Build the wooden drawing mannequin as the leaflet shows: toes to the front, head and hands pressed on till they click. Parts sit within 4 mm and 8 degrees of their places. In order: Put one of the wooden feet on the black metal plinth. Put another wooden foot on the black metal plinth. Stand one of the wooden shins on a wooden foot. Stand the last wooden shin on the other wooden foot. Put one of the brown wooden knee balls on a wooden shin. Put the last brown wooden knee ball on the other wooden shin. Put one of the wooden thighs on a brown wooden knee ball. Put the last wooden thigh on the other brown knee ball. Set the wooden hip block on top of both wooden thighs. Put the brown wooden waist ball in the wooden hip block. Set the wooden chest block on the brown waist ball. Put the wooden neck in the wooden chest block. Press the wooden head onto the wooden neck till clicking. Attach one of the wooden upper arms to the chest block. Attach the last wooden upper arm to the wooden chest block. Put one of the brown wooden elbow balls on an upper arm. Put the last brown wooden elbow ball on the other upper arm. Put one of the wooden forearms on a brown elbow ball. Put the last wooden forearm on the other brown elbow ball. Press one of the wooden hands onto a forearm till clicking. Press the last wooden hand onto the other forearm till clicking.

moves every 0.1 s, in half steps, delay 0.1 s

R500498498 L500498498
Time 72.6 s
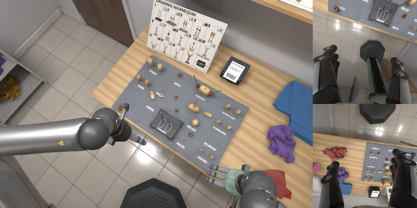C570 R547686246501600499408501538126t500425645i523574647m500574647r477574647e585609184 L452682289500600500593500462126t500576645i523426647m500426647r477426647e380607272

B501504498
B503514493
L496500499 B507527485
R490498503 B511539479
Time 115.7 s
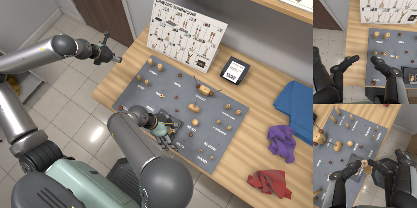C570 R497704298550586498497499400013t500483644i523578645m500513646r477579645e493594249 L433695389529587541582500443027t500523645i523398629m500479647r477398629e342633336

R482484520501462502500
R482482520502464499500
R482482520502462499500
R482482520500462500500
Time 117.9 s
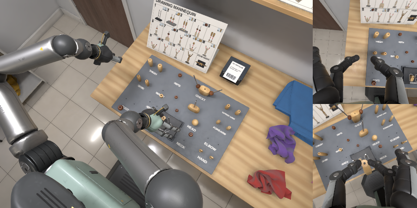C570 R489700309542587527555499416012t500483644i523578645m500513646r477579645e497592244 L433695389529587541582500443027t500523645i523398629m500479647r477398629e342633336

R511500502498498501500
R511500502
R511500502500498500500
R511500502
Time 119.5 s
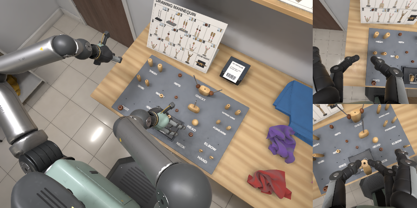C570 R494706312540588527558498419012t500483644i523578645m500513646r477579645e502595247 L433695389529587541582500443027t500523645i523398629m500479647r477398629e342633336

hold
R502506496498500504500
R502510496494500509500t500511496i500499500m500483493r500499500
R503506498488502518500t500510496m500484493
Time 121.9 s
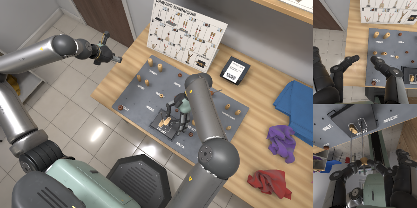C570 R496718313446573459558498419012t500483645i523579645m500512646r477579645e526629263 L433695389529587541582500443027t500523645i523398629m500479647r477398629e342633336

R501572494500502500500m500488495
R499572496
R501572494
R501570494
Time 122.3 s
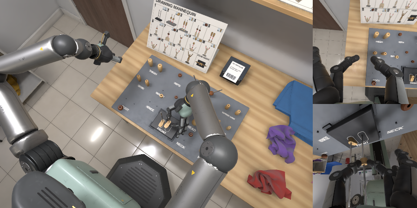C570 R496734313445573459558498418011t500483644i523578645m500512646r477578645e528639267 L433695389529587541582500443027t500523645i523398629m500479647r477398629e342633336

R502570496
R502558496
R502544496
R501528497
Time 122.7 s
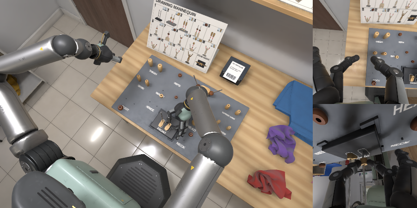C570 R496746313445573459558498418011t500483644i523578645m500512646r477578645e528647269 L433695389529587541582500443027t500523645i523398629m500479647r477398629e342633336

R499518496
R499510496
hold
R501500494
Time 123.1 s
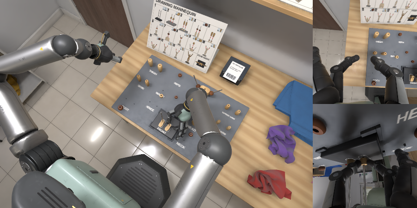C570 R496749313445573460557498418011t500482644i523578645m500511646r477578645e528649270 L433695389529587541582500443027t500523645i523398629m500479647r477398629e342633336

hold
hold
R499500496500494500500
R501500497499486498500
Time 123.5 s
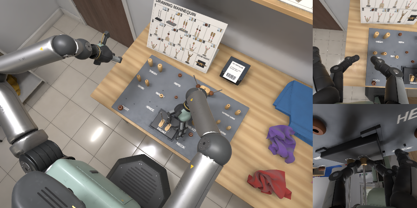C570 R496749313446573459559498419011t500482644i523578645m500511646r477578645e527649270 L433695389529587541582500443027t500523645i523398629m500479647r477398629e342633336

R499502498499478498500m500490496
R499502498502476499500e445516533
R499502498502482499500e452526529
R501504497500490500500
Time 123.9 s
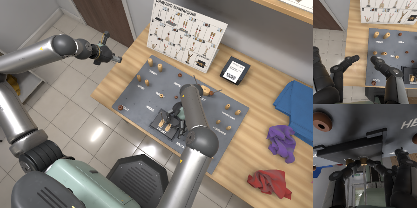C570 R496750313453574451570498429011t500482644i523578645m500511646r477578645e518651276 L432695389529587541582500443027t500523645i523398629m500479647r477398629e342633336

R501504497500494500500e477520516
R499504496e484518511
R501496497500500500500e497500502
Re498498501
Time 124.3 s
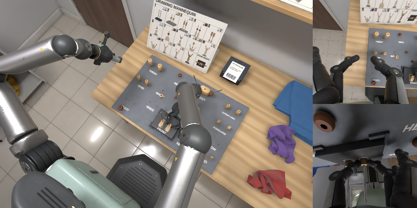C570 R496750313454573450572498430011t500483644i523578645m500511646r477578645e516653278 L433695389529587541582500443027t500523645i523398629m500479647r477398629e342633336

R501498494 L501498497
hold
hold
hold
Rt500506498m500494498 L503506493502502499500t500502500m500497500
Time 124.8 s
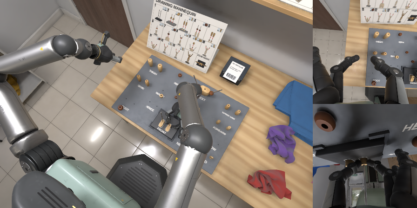C570 R496750313454573450572498430011t500483644i523578645m500511646r477578645e516653277 L433695389529587541582500443027t500523645i523398629m500479647r477398629e342633336

Rt500501500m500499500 L508520490503504498500t500503500
Rt500499500m500501500 L511542485507508495500m500497500
L515560480508510494500
Rt500499500m500501500 L519578475512514492500e484560511
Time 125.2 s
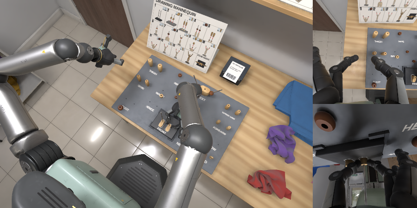C570 R496750313454573450572498430014t500481644i523578645m500512646r477578645e516653277 L435702387533584542580500439032t500526645i523398629m500476647r477398629e340638337

R499498496t500499500m500501500 L522590472512516489500e480566509
R501488497t500498500m500503500 L522596472514516488500e481556504
R501476497 L524594471514518488500e482562503
R499456498502498496500 L521584474512516489500e484562501
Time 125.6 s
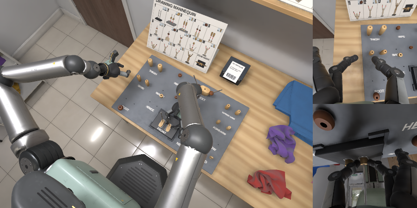C570 R496748313454573450572498430017t500479645i523578645m500514646r477578645e516651277 L440722382543578545572500430033t500526645i523398629m500475647r477398629e336651338

R496442501507496493500i500512494m500504500r500511494 L515572480509512492500
R489442505514490488500i500517491r500514492 L511546485506508491500
R492450506520486484500t500501500i500516490m500503500r500518490 L508528490504506495500
R506456501525486480500i500512491r500514491 L503512493
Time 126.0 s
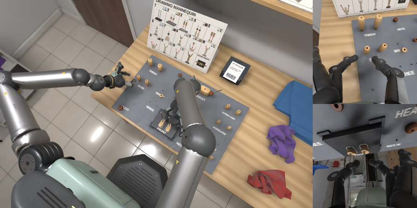C570 R495739314460578453574498433021t500479644i523587641m500517646r477585641e516641275 L444735379551573546566500425033t500526645i523398629m500475647r477398629e334658338

R524456493527488479500i500508493r500511492e527446462
R549456483528492478500i500508494e541444447
R569454474528494478500e555448433
R582454468527496479500t500499500r500504496e561458424
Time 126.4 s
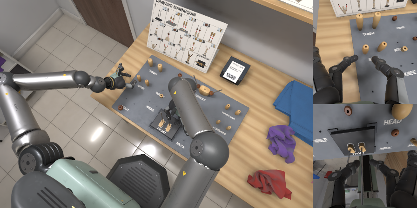C570 R503728313479593469580498440022t500480644i523601630m500519646r477599632e526625261 L444737378552572545565500424033t500526645i523398629m500475647r477398629e334659338

R587458464526498482500e565470418
R590458465526498482500r500504497e563476415
R593458462525498480500r500503498
R590458462525500480500r500504497e550486410
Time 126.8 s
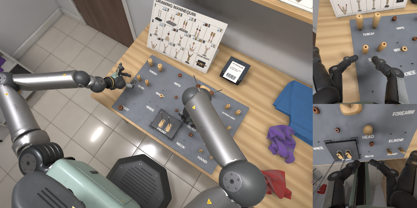C570 R520720308491599487581499441022t500479644i523603629m500519646r477600632e537620246 L444737378553572545565500424033t500526645i523398629m500475647r477398629e334659338

R589458463526500482500r500501499e549498405
R593458462526498482500e542498403
R593460462525498480500
R590460465527500479500
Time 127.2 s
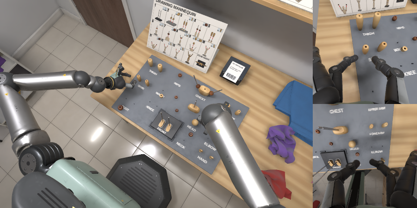C570 R540712301505600506581500442022t500479644i523603629m500519646r477603629e548618225 L444737378552572545565500424033t500526645i523398629m500475647r477398629e334659338

R590460465528500481500e534528401
R590460462526500482500e532538402
R590462462524500481500
R578466468522500482500
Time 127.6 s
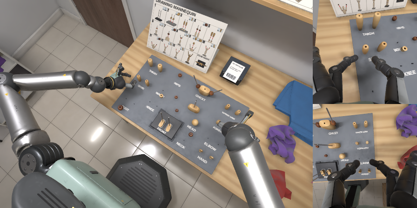C570 R563702293520594529582500442023t500479644i523603629m500519646r477602629e556624197 L444737378552572545565500424033t500526645i523398629m500475647r477398629e334659338

R565472475520498486500
R545478481515500490500e511538453
R525486487507500493500e510530476
R511494495502500496500
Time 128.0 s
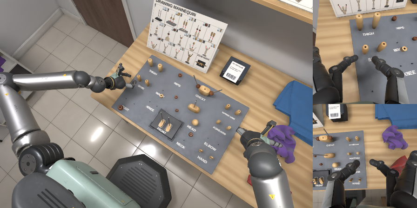C570 R576696289528587541582500443023t500479644i523603629m500519646r477602629e559632185 L444737378552572545565500424033t500526645i523398629m500475647r477398629e334659338

hold
hold
hold
hold
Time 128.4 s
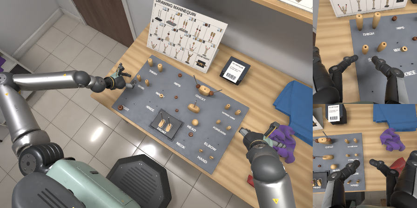C570 R577696288529587541582499443023t500479644i523603629m500519646r477602629e559632185 L444737378552572545565500424033t500526645i523398629m500475647r477398629e334659338

hold
R498498497
R496498498
hold
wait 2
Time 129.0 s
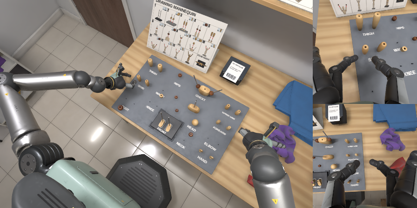C570 R577696288529587541582499443023t500479644i523603629m500519646r477602629e559632185 L444737378552572545565500424033t500526645i523398629m500475647r477398629e334659338

L505504504
L513510508
L518516512501500497500
L520520515
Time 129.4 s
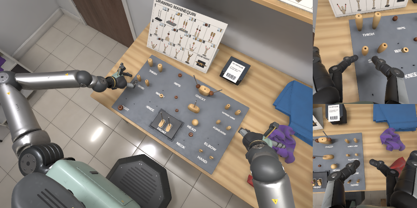C570 R577696288529587541582499443023t500479644i523603629m500519646r477602629e559632185 L447739380553572545565500424033t500526645i523398629m500475647r477398629e337659340

L519524516
L519522516
L515520511
L511516509
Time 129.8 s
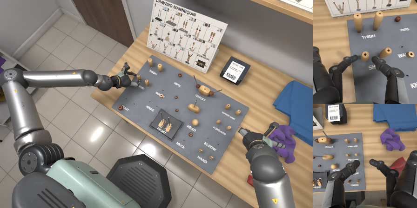C570 R577696288529587541582499443023t500479644i523603629m500519646r477602629e559632185 L451745384553572545565500424033t500526645i523398629m500475647r477398629e342660343

L503508505
hold
hold
Lt500498500m500503499
Lt500495500m500506499
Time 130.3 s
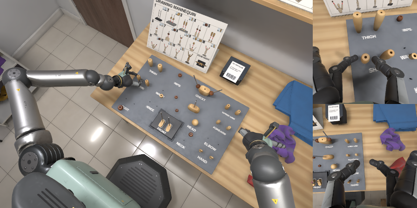C570 R577696288529587541582499443023t500479644i523603629m500519646r477602629e559632185 L452746385553571545565500424033t500526645i523398629m500476647r477398629e343661344

Lm500506500
Lt500495500
Lt500495500m500504500
Lt500495500m500505500
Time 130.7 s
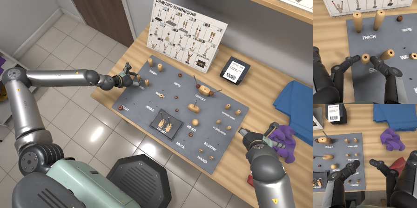C570 R577696288529587541582499443023t500479644i523603629m500519646r477602629e559632185 L452746385553571545565500424022t500521645i523398629m500482647r477398629e343661344

Lt500495500m500505500
Lt500496499i500501501m500507498r500501501
Lt500492497i500504504m500514494r500505504
Lt500488495i500506505m500520491r500506505
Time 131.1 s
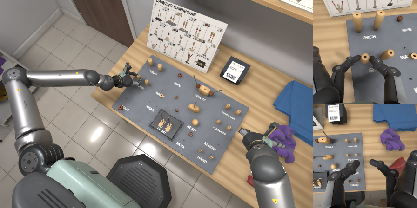C570 R577696288529587541582499443023t500479644i523603629m500519646r477602629e559632185 L452746385553571545565500424018t500519645i523398630m500483647r477399630e343661344

Li500506505r500506505
Lt500487495i500506505m500520492r500506505
Li500506505r500506505
Li500507505r500507505
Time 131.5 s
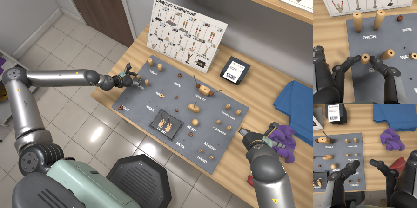C570 R577696288529587541582499443023t500479644i523603629m500519646r477602629e559632185 L452746385553571545565500424017t500518645i523405636m500484646r477406636e343661344

L501496497r500507504
L501488497t500487495r500507504
L501476497i500505503r500507504
L502458492i500505503r500507504
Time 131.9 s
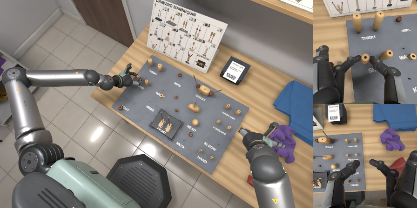C570 R577696288529587541582499443023t500479644i523603629m500519646r477602629e559632185 L452744384553571545565500424017t500518645i523411640m500484646r477413641e343660344

L504442481
L512430460i500504502r500505502e501470497
L516424443e510460500
L519422433500502500500i500503501r500503501e516458501
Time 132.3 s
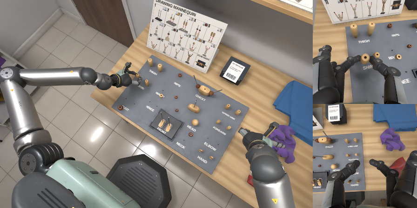C570 R577696288529587541582499443023t500479644i523603629m500519646r477602629e559632185 L454730377553571545565500424017t500518645i523417643m500484646r477421644e342654342

L523424431i500503501
L527428430
L534430426i500504502
L540436424
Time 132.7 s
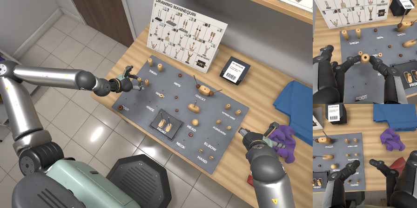C570 R577696288529587541582499443023t500479644i523603629m500519646r477602629e559632185 L460714361554571545564500424017t500518645i523420644m500484646r477422645e349644344

L547442424e584426505
L551446423e597424499
L554450424e600422489
L554452424
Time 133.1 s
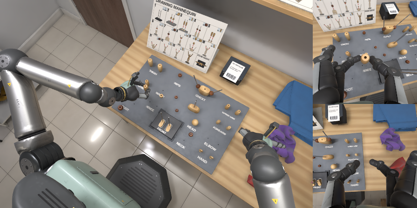C570 R577696288529587541582499443023t500479644i523603629m500519646r477602629e559632185 L471703345553571545565500424017t500518645i523422645m500484646r477422645e369628343

L554452424
L554454424
L552456428
L545464435e570456461
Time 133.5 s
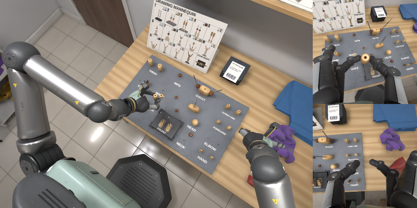C570 R577696288529587541582499443023t500479644i523603629m500519646r477602629e559632185 L482694330553572546565500424017t500518645i523423646m500484646r477422645e385617338

L536478446e555468467
L521496466499502498500e538486481
L508510487e520502498
L499510498
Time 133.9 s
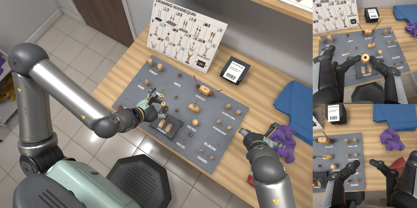C570 R577696288529587541582500443023t500479644i523603629m500519646r477602629e559632185 L489691321553572545565500424017t500518645i523423646m500484646r477422645e398609331

hold
hold
L498498497
hold
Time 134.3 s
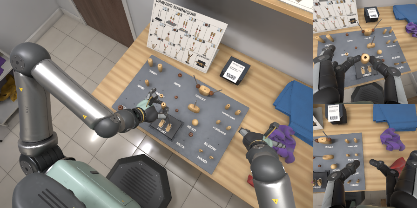C570 R577696288529587541582500443023t500479644i523603629m500519646r477602629e559632185 L489692321554572545564500424017t500518645i523423646m500484646r477422645e399610331

L491500494
L485502489501500502500
L480500485e504488488
L480502485e500482483
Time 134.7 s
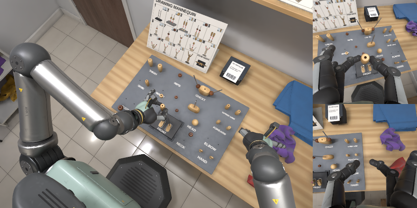C570 R577696288529587541582500443023t500479644i523603629m500519646r477602629e559632185 L487692319553572545564501424017t500518645i523423646m500484646r477422645e399608330

L486506487e503484483
L493510493e505490487
L496512498
L497514499
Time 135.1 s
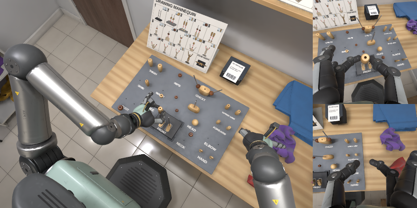C570 R577696288529587541582500443023t500479644i523603629m500519646r477602629e559632185 L485695317553572546565501424017t500518645i523423646m500484646r477422645e400605327

L497524499
L497536499
L497552499500500500500
L497562499
